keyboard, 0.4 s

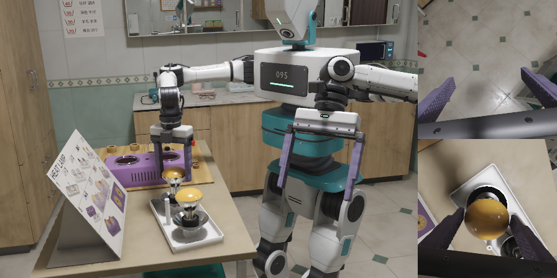R -131 494 1185, 0 100 0, 92 0 -39, 89. L 204 355 754, -27 86 -43, -85 0 53, 128. Base. Camera 625, -1 30 95, 100 4 0

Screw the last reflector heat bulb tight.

R> x16
